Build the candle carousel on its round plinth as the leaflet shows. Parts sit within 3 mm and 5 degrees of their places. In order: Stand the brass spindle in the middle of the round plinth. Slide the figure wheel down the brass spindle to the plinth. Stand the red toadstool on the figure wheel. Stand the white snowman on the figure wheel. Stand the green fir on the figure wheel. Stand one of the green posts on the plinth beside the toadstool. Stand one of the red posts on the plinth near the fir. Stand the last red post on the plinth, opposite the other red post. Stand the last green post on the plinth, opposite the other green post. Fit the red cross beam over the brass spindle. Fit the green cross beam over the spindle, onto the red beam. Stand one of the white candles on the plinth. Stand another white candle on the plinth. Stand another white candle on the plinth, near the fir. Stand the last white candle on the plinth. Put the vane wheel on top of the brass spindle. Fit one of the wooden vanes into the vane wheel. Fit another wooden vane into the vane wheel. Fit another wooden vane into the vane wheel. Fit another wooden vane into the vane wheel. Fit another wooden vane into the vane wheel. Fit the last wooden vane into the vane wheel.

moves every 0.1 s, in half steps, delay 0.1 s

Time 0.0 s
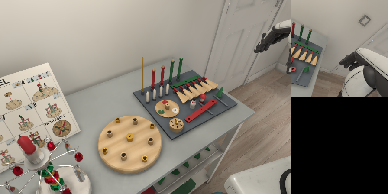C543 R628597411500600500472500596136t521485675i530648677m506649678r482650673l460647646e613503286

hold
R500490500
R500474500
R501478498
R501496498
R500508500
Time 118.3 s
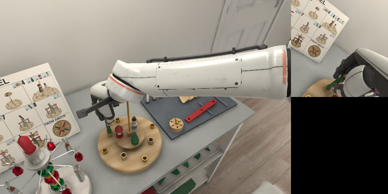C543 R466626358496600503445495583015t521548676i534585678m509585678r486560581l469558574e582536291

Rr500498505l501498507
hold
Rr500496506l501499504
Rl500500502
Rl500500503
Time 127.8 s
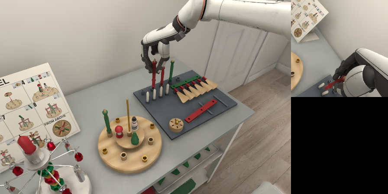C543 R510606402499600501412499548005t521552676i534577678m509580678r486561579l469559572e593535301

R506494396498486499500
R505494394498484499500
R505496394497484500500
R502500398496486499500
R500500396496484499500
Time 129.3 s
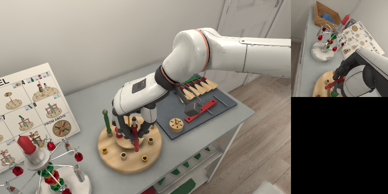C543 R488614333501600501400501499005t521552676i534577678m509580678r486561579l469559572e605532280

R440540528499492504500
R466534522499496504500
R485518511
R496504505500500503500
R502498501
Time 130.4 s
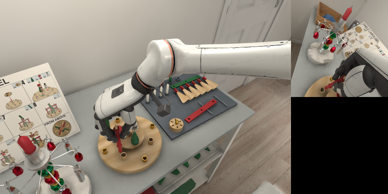C543 R478621337500600500400500494005t521552676i534577678m509580678r486561579l469559572e595533287

hold
R504500498
R508500496
R511500493502500501500
R512500492
R512500492502500501500
R511500493
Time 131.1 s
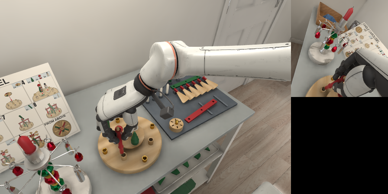C543 R480622336499600501400499494005t521552676i534577678m509580678r486561579l469559572e596533286

R508502494m499494497
R507504495
R505504497
R504506498
R503506500500500503500
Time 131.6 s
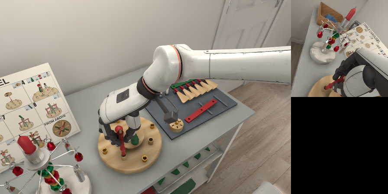C543 R482623335499600501400499494005t521552676i534577678m508580678r486561579l469559572e598533285

R503506500
R503506500500500500500
R503508500
R503508500
R503508500
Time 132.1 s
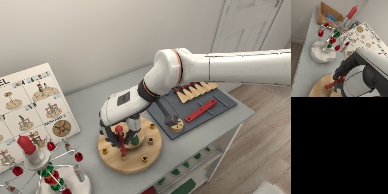C543 R482625334498600501400498494005t521552676i534577678m508580678r486561579l469559572e598533285

R502510501
R502510501
R503510500
R503508500
R503506500
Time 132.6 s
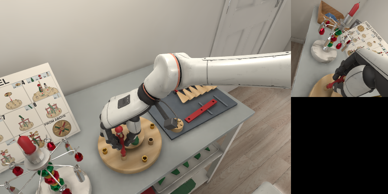C543 R482628334498600501400498495005t521552676i534577678m508580678r486561579l469559572e597533286

hold
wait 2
Rt500504499i500499500m500497499
Rt499500500i500499500m500499500
Rt500499500i500501500m500501500
Rt500498500i500502500m500502500
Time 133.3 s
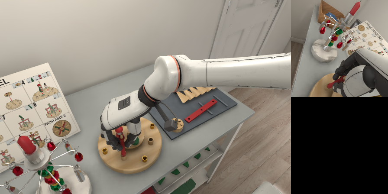C543 R482629334498600501400498494006t521551677i534577678m508580678r486561579l469559572e597533286

Rt500498500i500503500m500503500
Rt500497500i500503500m500503500
Rt500494500i500508500m500506500r500498505l501498503
Rt500496500i500508500l500498504
Rr500497510l501497508
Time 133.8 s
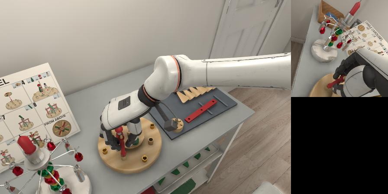C543 R482629334498600501400498494017t521546677i534584678m508586678r486560582l469558574e597533286

Rl500499505
Rr500500505
Rr500500503l501500502
Rr500500503l501500502
Rl501500502
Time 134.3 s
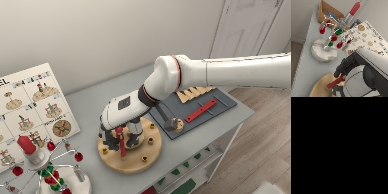C543 R482629334498600501400498494022t521545677i534588678m508588678r486558591l469556581e597533286

Rr500499502l500500502
hold
Rl500499502
hold
hold
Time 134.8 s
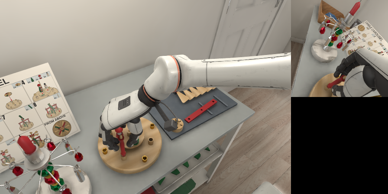C543 R482629334498600501400498494022t521545677i534588678m508588678r486557593l469556584e597533286

hold
Rl501500500
hold
hold
hold
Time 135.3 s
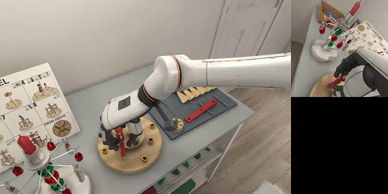C543 R482629334498600501400498494022t521545677i534588678m508588678r486557593l470555584e597533286

hold
hold
R503476500t500498500i500502500m501502500
R503450500
R503434500
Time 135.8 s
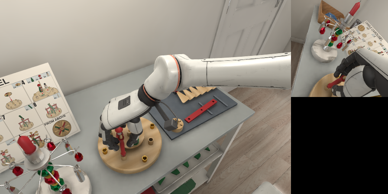C543 R482625334498600502400498494023t521544677i534589678m509589678r486557593l470555584e599533285

R503428500
R502414501
R502404501
R502408501
R505418507
